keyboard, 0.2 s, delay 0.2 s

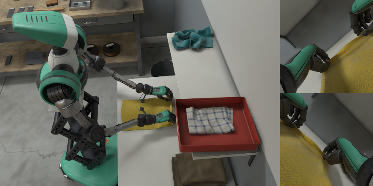R 125 1433 1051, 62 78 11, 74 -62 27, 1, tips 16 41 123, 21 58 126, 4 56 125, -12 51 122, -27 53 110. L 122 1432 1220, 63 78 -4, -77 63 14, 2, tips 16 -41 122, 21 -57 125, 5 -58 124, -13 -54 122, -28 -56 109. Base. Camera 2241, -4 74 67, 100 6 0

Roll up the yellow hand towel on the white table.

R> a6 s1 x1 L> a6 f1 x2
